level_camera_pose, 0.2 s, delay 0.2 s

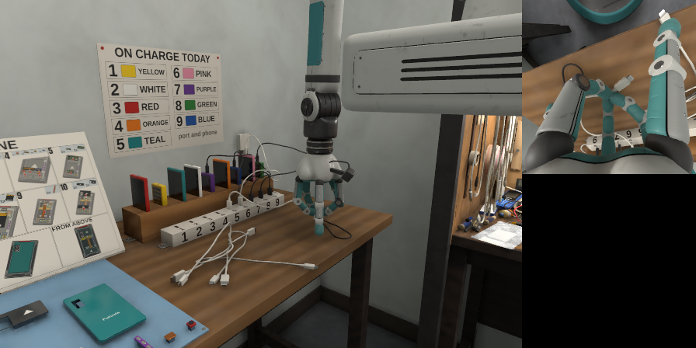R 131 284 779, 0 100 0, -90 0 43, 0, tips 0 -6 134, 98 -32 142, 5 6 133, -6 5 134, -98 -32 141. Base. Camera 354, 0 23 97, 100 1 0
R533571445500600500410500543000t500500500i500500500m500500500r500500500l500500500 B500500500

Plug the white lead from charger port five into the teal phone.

Rt500509492i504499498m494493493r493513510l518506508
